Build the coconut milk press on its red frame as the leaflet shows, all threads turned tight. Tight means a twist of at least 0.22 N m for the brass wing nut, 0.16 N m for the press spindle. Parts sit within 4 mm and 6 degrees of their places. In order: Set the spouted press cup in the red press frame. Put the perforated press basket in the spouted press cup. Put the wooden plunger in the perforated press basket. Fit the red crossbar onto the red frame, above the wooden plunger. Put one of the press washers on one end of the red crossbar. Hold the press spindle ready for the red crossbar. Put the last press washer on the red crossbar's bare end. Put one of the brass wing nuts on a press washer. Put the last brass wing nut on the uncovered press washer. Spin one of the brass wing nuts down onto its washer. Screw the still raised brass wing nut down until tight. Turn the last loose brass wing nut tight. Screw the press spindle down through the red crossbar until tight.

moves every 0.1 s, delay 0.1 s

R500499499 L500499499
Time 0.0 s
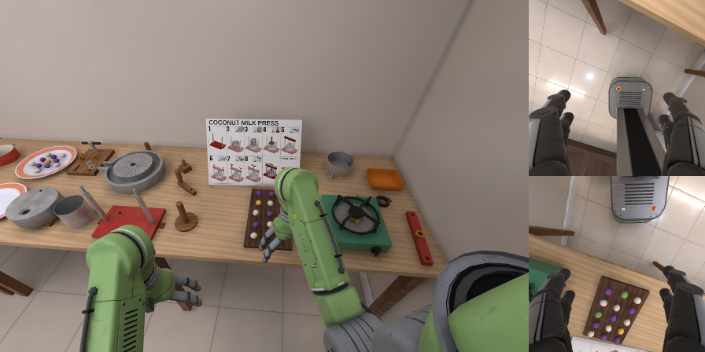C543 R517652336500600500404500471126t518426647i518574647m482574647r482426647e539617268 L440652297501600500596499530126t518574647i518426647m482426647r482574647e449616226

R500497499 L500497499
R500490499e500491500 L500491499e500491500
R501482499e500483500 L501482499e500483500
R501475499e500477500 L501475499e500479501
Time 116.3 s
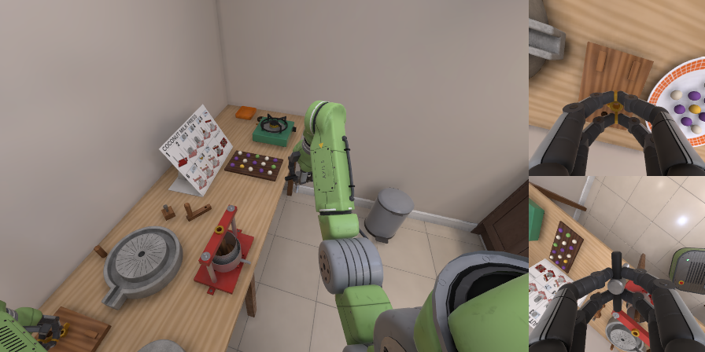C543 R528626384490595529532531410007t518489646i518512646m482512646r482488646e540606300 L356684287499600501496501400000t519505646i518491646m482493646r482507646e420638246

L549477542500513499500
L549479542500512499500
L549481542500513499500
L549482542500514499500
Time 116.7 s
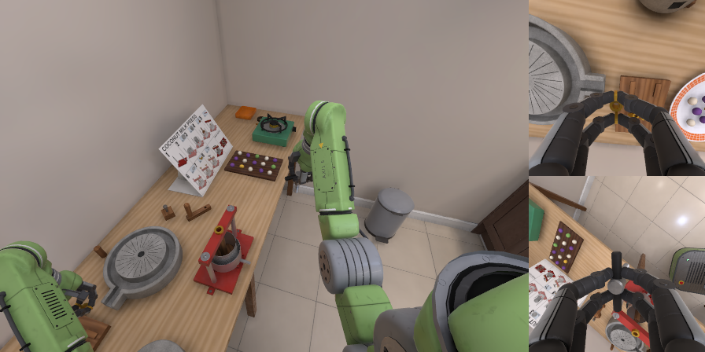C543 R528626384490595529532531410007t518489646i518512646m482512646r482488646e540606300 L376674305500600501477500403000t519505646i518491646m482493646r482507646e426636251

L550482542501514499500
L550482542501514499500
L549483542501514499500
L549483542501514499500
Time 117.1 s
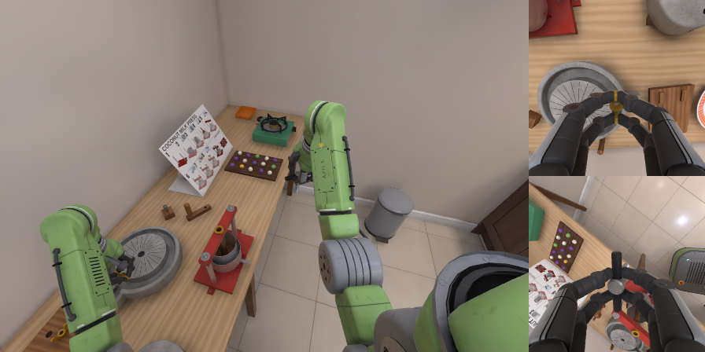C543 R528626384490595529532531410007t518489646i518512646m482512646r482488646e540606300 L397666324500600501458501409000t519505646i518491646m482493646r482507646e431631260

L549483542501513499500
L549483542501513499500
L549483541501513500500
L549483541501512500500
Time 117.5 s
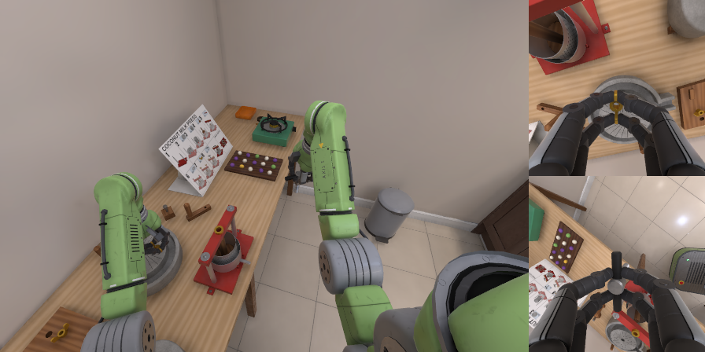C543 R528626384490595529532531410007t518489646i518512646m482512646r482488646e540606299 L418660343501600501440501420000t519505646i518491646m482493646r482507646e437625273

L549483541501512499500
L549484541501511499500
L550485541501510500500
L550487540502509500500
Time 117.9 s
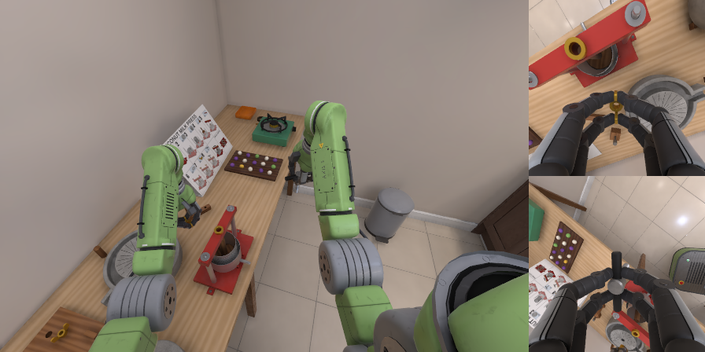C543 R528626384490595529532531410007t518489646i518512646m482512646r482488646e540606299 L440653361501600500427501432000t519505646i518491646m482493646r482507646e445616288

L550489538502508499500i500540471r500464475
L546492533502506499500
L538494526502504499500
L521497514
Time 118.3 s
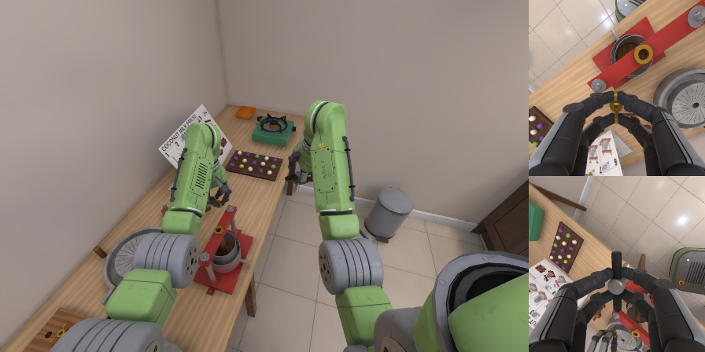C543 R528626384490595529532531410007t518489646i518512646m482512646r482488646e539606299 L461649378501600500419501441000t519505646i518491646m482493646r482507646e455601302

L506498504502501499500
hold
hold
hold
